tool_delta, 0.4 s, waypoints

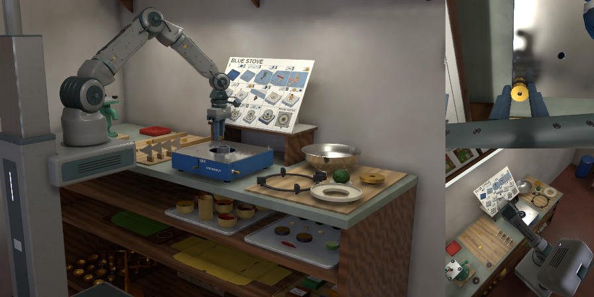R -17 417 1958, -1 100 0, -53 -1 -85, 25. Base. Camera 508, 0 23 97, 100 0 0

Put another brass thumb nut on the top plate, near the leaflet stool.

R503501499501501589511 B500500499
